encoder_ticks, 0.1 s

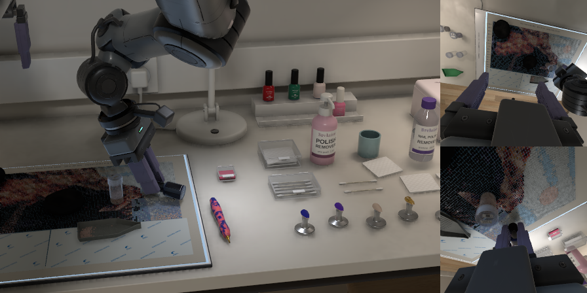R joints 47 18 -59 49 -77 -57 41, 528 -263 42, 1 -34 -94, 92 -36 14, 17. L joints 37 -15 -28 76 14 -115 18, 550 -23 274, 0 0 -100, 0 -100 0, 94. Torso joints 673. Base. Camera -452 -241 607, 88 -13 -45, -15 -99 -1
2588,2258,1380,2608,1169,1397,2511,17,2463,1882,1729,2910,2206,740,2256,94,673,0,0,2048

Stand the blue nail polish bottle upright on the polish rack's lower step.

2541,2329,1395,2756,1228,1404,2559,0,2463,1881,1728,2910,2206,740,2257,94,673,0,0,2048
